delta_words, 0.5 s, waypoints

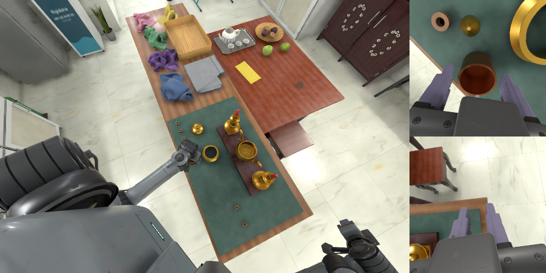R 531 661 -102, 50 82 26, 46 0 -89, 26. L -74 917 218, 0 100 0, 93 0 -37, 72. Base. Camera 978, 0 93 37, 100 0 0

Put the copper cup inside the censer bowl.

R right 0 L down 6 tipaway 0 close 40 B500500500
